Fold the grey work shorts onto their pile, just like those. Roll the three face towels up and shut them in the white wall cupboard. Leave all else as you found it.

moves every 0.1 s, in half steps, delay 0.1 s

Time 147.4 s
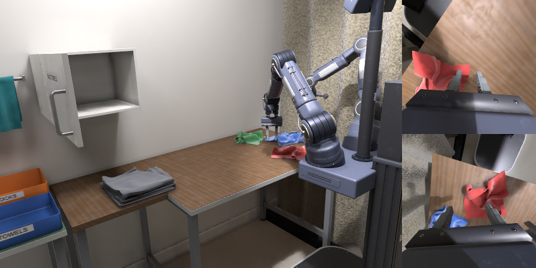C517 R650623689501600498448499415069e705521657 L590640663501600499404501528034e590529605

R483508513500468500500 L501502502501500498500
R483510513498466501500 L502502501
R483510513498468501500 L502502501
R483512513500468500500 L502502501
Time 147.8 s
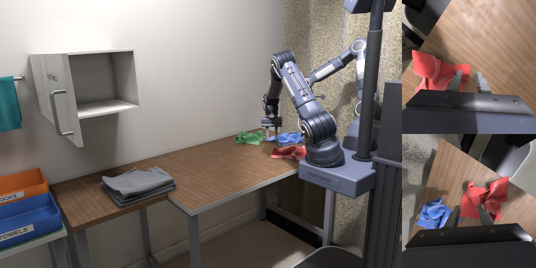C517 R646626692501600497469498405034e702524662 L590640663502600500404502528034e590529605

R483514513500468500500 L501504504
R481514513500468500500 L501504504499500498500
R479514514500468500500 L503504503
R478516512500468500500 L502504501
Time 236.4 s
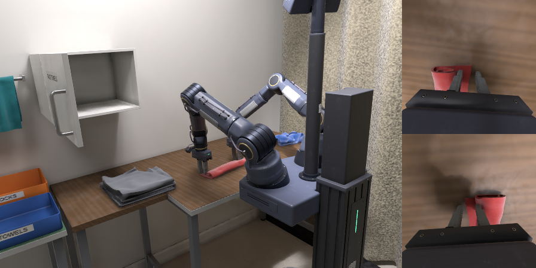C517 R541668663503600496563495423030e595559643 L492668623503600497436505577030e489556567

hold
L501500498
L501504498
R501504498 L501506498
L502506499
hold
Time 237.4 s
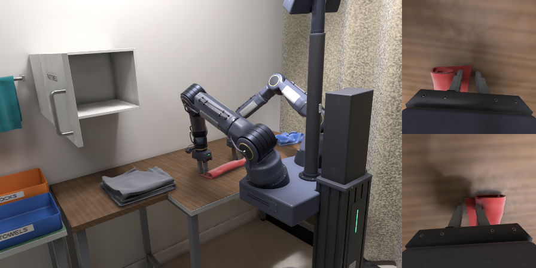C517 R541668663505600494563492423030e594561644 L492669623505600494437508577030e488559568

hold
L501502498
R501502498502500499497
L501504498
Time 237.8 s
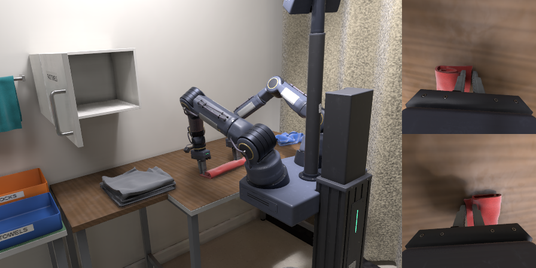C517 R541668663508599489563486423014e593562644 L492669623509599490437514576015e487561569

hold
R500504500500500500493 L501504498500500500492
R500504500500500500493 L501504498500500500492
R502506499 L501504498500500500492
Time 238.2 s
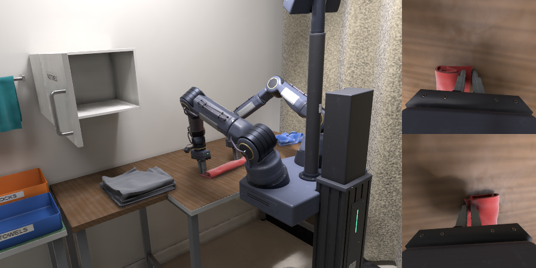C517 R541668663509599489563486423006e593562644 L492669623508599490437513576015e487561569

hold
R502504499
hold
hold
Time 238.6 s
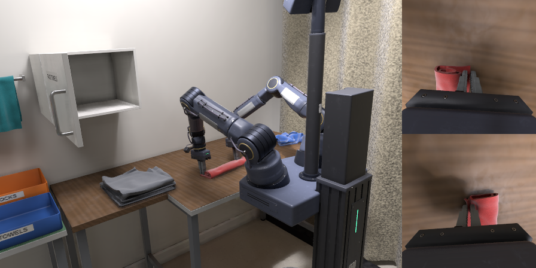C517 R541668663509599489563486423006e593562644 L492669623508599490437513577008e487561569

hold
L501504498
R502502499
hold
R502504499
L501502498
hold
L503504497
hold
hold
L501504498
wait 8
R502502499
hold
R502504499
hold
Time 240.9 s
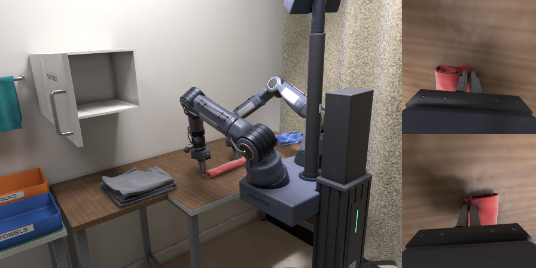C517 R541668663509599489563486423005e593562644 L492669623509599490437513576008e487561569

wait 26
R500496500 L500490500
R499488502 L499476502500502500500
R497480503502500501495 L499468502
R499474502503500503500 L499464502502500501495
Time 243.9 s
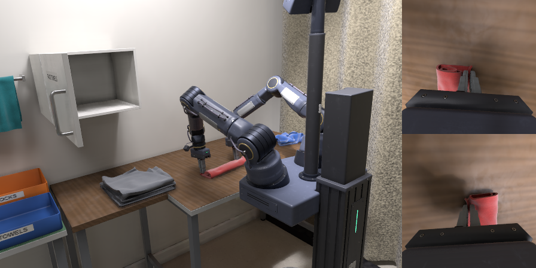C517 R540666664509599490563486423005e593561643 L491665624509599490438513577005e488559568

R500470500505500505500 L500464500503500503500
R500470500 L500466500505500503500
R498466501505500503500 L500466500503500503500
R498464501503500503500 L498466501503500503500
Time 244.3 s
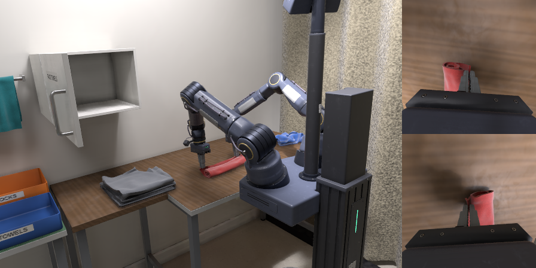C517 R540660664506600492563490423003e595556642 L491658624506599492437510577003e489553565

R500460500503500503500 L500466500503500503500
R500462500503500503500 L500468500505500503500
R499474498 L502478499
hold
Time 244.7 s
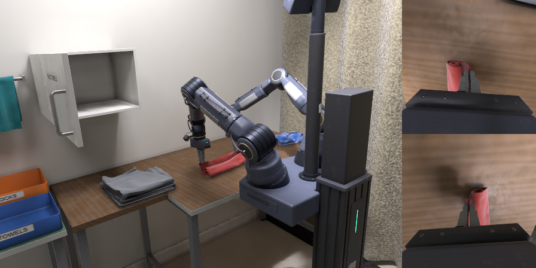C517 R540653664504600494563493423003e598551640 L491652624505600495437507577003e490549563

hold
hold
R502498499
hold
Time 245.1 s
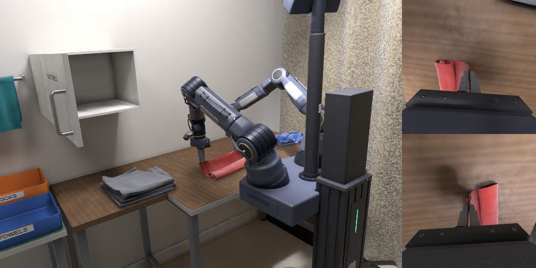C517 R540653664504600494563493423003e598551640 L491652624505600494437507577003e490549563

hold
R502498499
hold
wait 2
R501474498502500501500 L498474501501502502500
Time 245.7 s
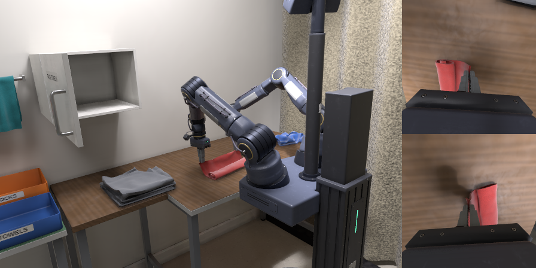C517 R540653664504600494563493423003e598551640 L491652624505600494437507577003e490549563

R500448500 L497448503
R498434501502502501500 L497434505502502501500
R497436503 L496436507502502501500
R497438503502502501500 L494438508
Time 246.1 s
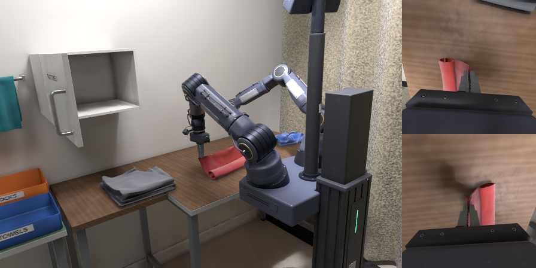C517 R540643665503600496562494422003e600546638 L490643625504600495438506578003e491544560

R497438505502502501500 L494438508501502502500
R495438505 L494440510
R495440505501502502500 L492440510502502501500
R493440506502504501500 L491440513502504501500
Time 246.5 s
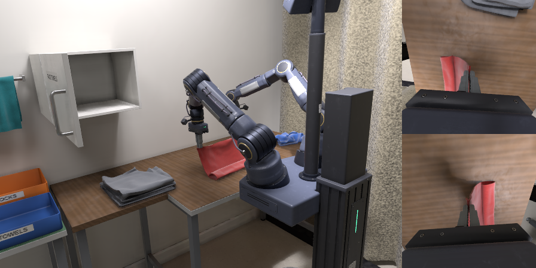C517 R539630666503600497562496421003e602541635 L489630628503600496439505579003e493540557

R496440507 L491440511
R494440508502502501500 L491440513502502501500
R494442508502502501500 L491442513
R492440510503502503500 L490442515503502503500
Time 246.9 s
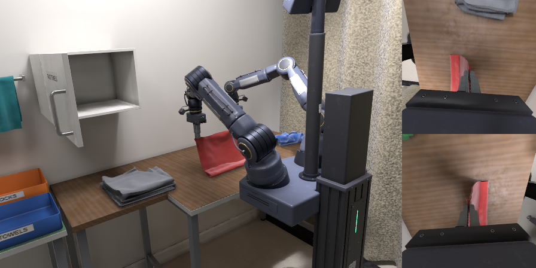C517 R537618668501600498560497420003e603538632 L487618630502600498440503580003e495538557

R491444513503502503500 L488444516505502503500
R490444515505502503500 L486442518505502503500
R487444514 L484444519503502503500
R486444518504502501500 L485444521503502503500
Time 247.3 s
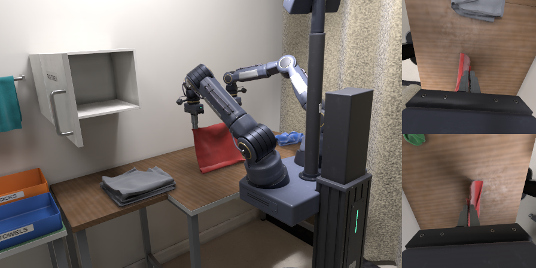C517 R535606671500600500559500419003e602536630 L484606634500600500441500581003e497537558

R485446521505502503500 L485444523505502503500
R485446521 L483446523505502503500
R485444521503502503500 L482446524503502503500
R483446523505502503500 L482446524503502503500
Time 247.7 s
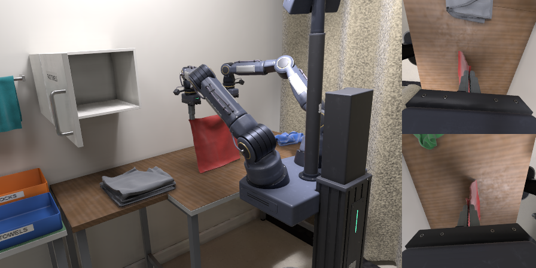C517 R532595675498600502558503419003e597538630 L480595639498600503442497582003e499539562

R483452521505502503500 L483452523503502503500
R491468513 L490468515
R497486503 L497488505
hold
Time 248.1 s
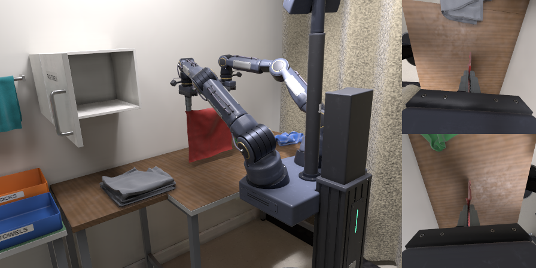C517 R529587679497600505557505418003e593540629 L477587644497600504443495582003e501542567

hold
hold
L499498498502500499500
hold
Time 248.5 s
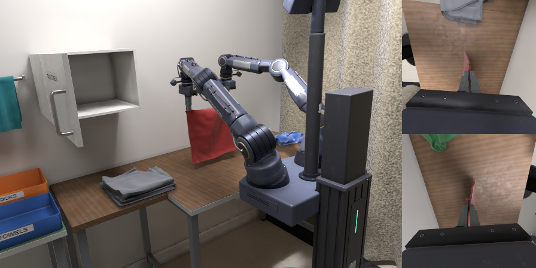C517 R529587679497600505557506418003e593540629 L477587644497600504443495582003e501541567

R501500498
hold
hold
hold
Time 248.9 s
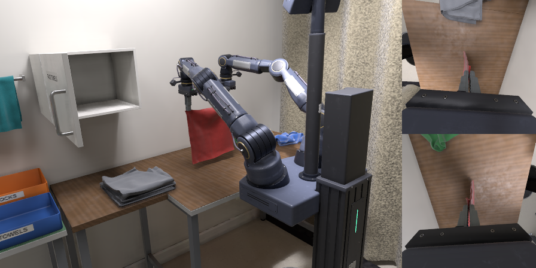C517 R529587679497600505557506418003e593540629 L477587644497600504443495582003e501541567

hold
hold
hold
hold
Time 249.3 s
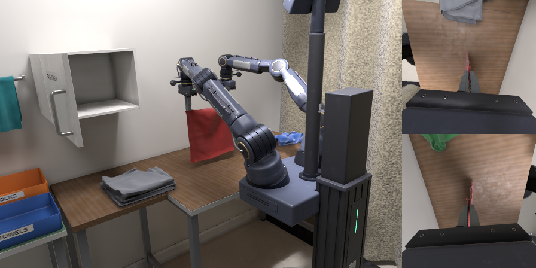C517 R529587679497600505557506418003e593540629 L477587644497600504443495582003e501541567

hold
hold
hold
hold
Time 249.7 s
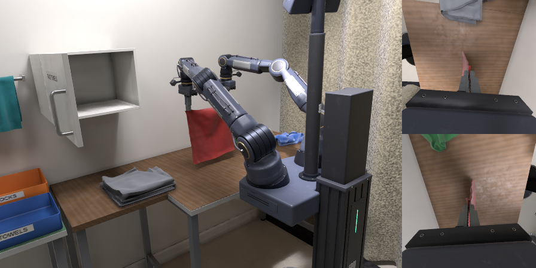C517 R529587679497600505557506418003e593540629 L477587644497600504443495582003e501541567

hold
hold
hold
hold
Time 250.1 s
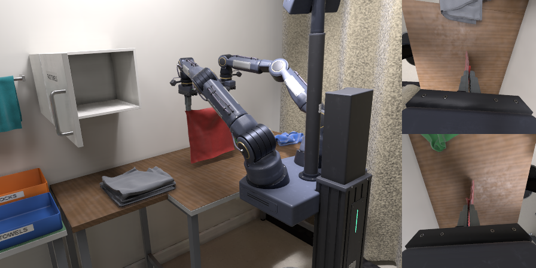C517 R529587679497600505557506418003e593540629 L477587644497600504443495582003e501541567

hold
hold
R504522499498500499500 L501524496498500499500
R506546500495500497500 L500548494495500497500
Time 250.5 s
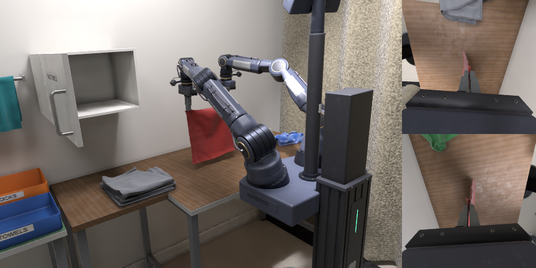C517 R529587679497600505557505418003e593541630 L477587644497600504443495582003e501542567

R506558500493502496500 L500558492495500497500
R505552496495502497500 L502552491495500497500
R508548492498500499500 L505548486
R509546489 L508546483
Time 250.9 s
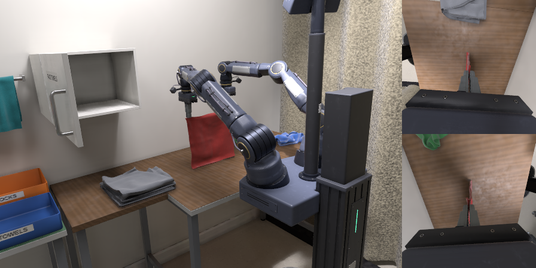C517 R529599679500600500557500418003e594543632 L477599642500600500443500582003e498543566

R514544482 L511544478
R517542477 L514544475e482496478
R522540473 L519542470
R525540468 L520540466
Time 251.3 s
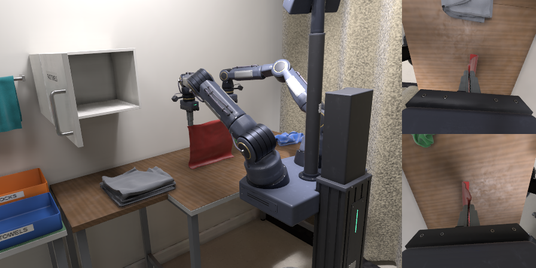C517 R532608675499600500557500418003e599540632 L479609638500600500443500582003e495541560

R529538461 L524538460
R530536457e531484498 L528536457
R533534452e532484495 L533534452
R538534448 L534534449
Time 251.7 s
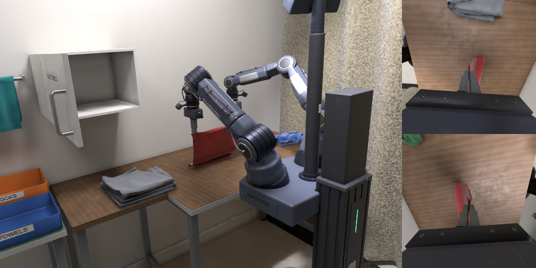C517 R537617668499600500557500418003e606536631 L485617630499600500443499582003e494537554

R540530441 L539530444
R539526444 L537526446
R525514464 L525514464
hold
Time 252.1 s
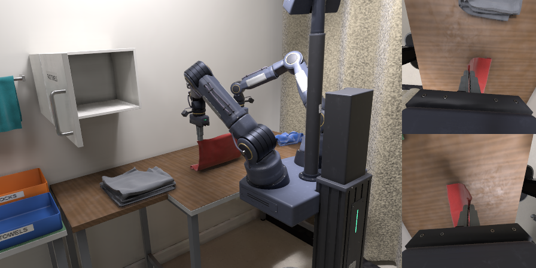C517 R545623657499600500557501418003e612531628 L492623620499600500443499582003e495532548

R501500498
hold
hold
hold
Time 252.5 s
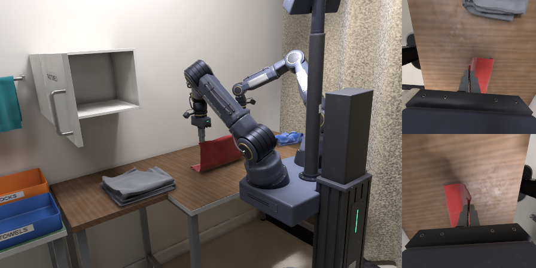C517 R545623656499600500557500418003e612531628 L493623619500600500443500582003e495532548

hold
R502498499
hold
hold
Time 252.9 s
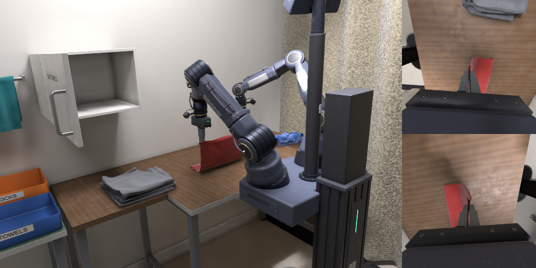C517 R545623656499600500557500418003e612531628 L493623619500600500443500582003e495532548

hold
hold
hold
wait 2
R510514485 L510514485
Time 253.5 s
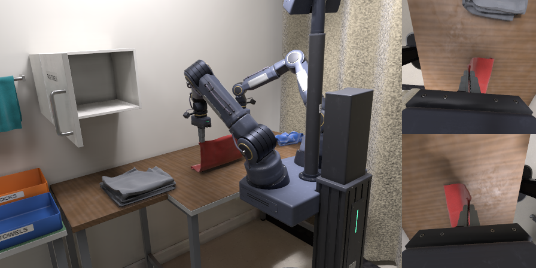C517 R546623656499600500557500418003e612531628 L493623619500600500443500582003e495532548

R519528472 L519528472
R526536466 L524536465
R526534466 L524534465
R524534465499500498500 L522534465
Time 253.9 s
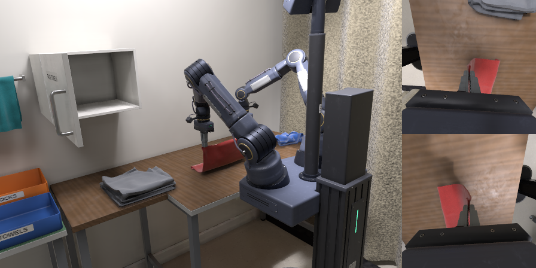C517 R550630650499600500557500418003e613530627 L497630613500600500443500582003e495531546

R524534465 L522534465
R524534465 L524536465
R526536466 L525536464
R524534467 L524534465
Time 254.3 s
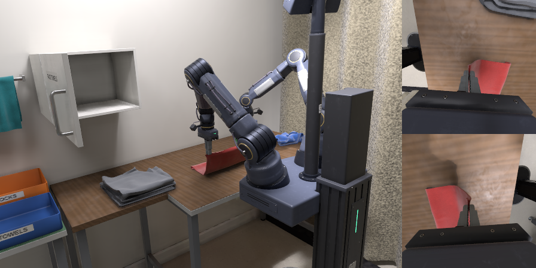C517 R555638643500600500557500418003e614530627 L502638606500600500443500582003e495531545

R524534465 L524532465
R525534464 L524534465
R525534464 L524534465
R524532465 L524534465
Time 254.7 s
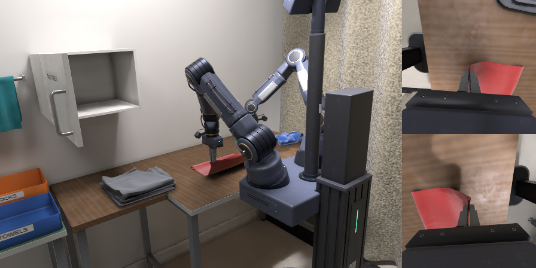C517 R559645636500600500557500418003e613529627 L506645600500600500443499582003e496530545

R525534462 L525534462
R525532464 L525532464
R525534464 L525534464
R525534464 L525534464
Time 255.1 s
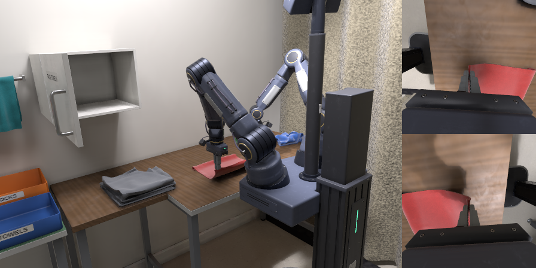C517 R564652629500600500557500418003e610530626 L511652592500600500443500582003e497531548

R525532464 L524532465
R525530464 L524532465
R527532464 L525534462
R525532464 L525532462
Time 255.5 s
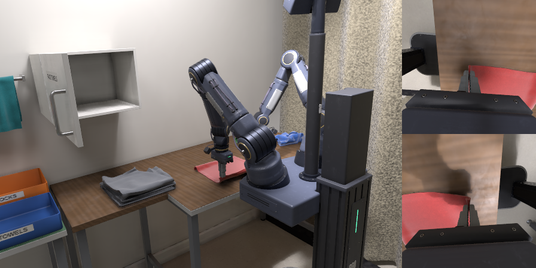C517 R570659622500600500557500418003e605531625 L516660585500600500443500582003e500532553

R524530467 L524530465
R517520477 L515518477
L506506492
L501500498
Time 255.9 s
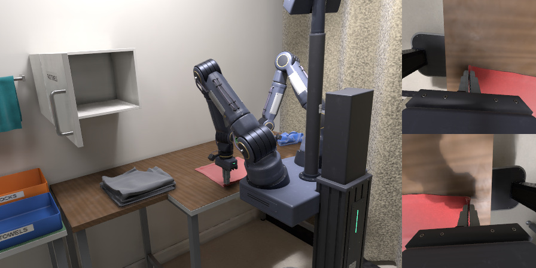C517 R573664617500600500557500418003e599531623 L519664581500600500443500582003e503532557

hold
R500498500499502498500 L499498498498500499500
R501498502490502492500 L498498501488502493500
R499500504479502485500 L497500503480502487500
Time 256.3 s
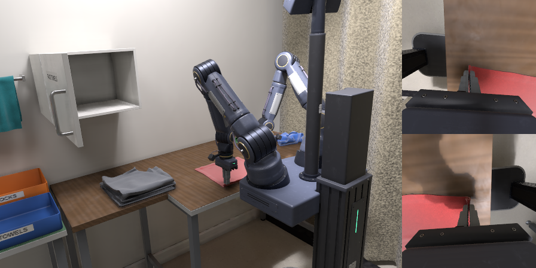C517 R573663617502600497557496418003e601533626 L519664581501600497443504582003e500534556

R499500504474502482500 L495500505474502482500
R499500502472502481500 L495498505472502481500
R499498502472502483500 L497498505472502481500
R499498502470504481500 L497498505470502481500
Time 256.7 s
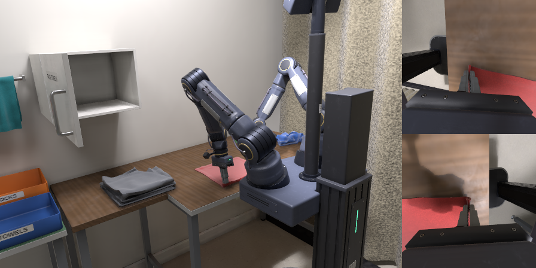C517 R572663619515596479554474420003e606541636 L518664582514597478446526580003e489543555

R499498504472504481500 L496498507470502481500
R497500505472502481500 L496498507472502481500
R497500505472502483500 L496500507472500483500
R497502505471502483500 L494502508472502483500
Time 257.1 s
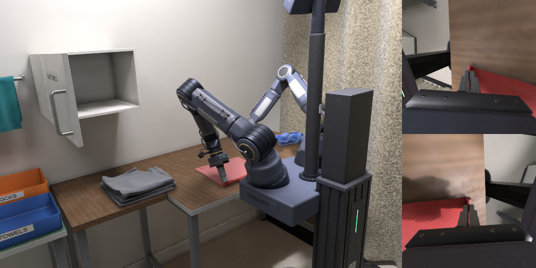C517 R571663620527587459547451426003e605551642 L517663584527587459452549573003e485553560

R496504507471502483500 L494504510470502481500
R496506507472502483500 L494508510472502483500
R496508507472502483500 L492510510472502483500
R496510507472500483500 L492508510473502485500
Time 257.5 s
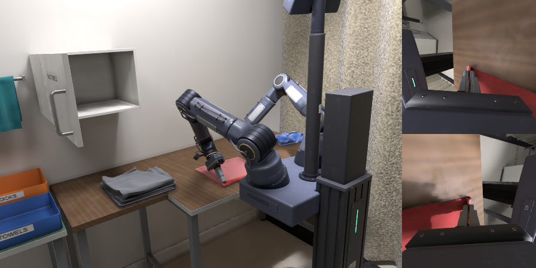C517 R570665622536573442539432438003e601563647 L516665587537573443461568562003e483565567

R497506505482500488500 L495506505483502490500
L500502500493500496500
hold
hold
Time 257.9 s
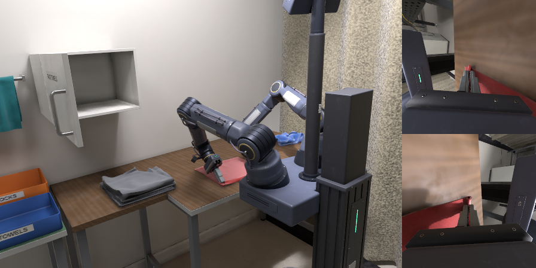C517 R570665622540567437535425443003e599569648 L515666588540566437465575556003e484571570

hold
R495504505500498500500 L495502504501500502500
R494506508501498502511 L494502508501500502511
R497500503 L497498503
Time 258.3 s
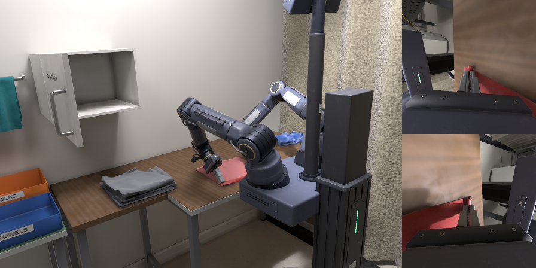C517 R569666623540567437536426443003e598570648 L514666589540567437464574556003e484572570

R501494498 L501494496
R503494495 L503494495
hold
R501500498
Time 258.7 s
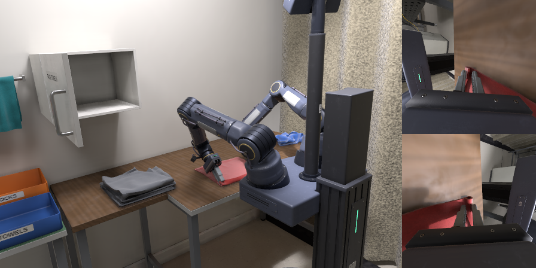C517 R569665623540567437536426443013e598569648 L514665588540567437464574556014e484571570

R499498498 L500498500502500501500
R495490505507500504500 L495490505507500504500
R491482513515500508500 L491480513515500508500
R491474511522500513500 L493474512522500513500
R493472504528500517500 L498474507528500517500
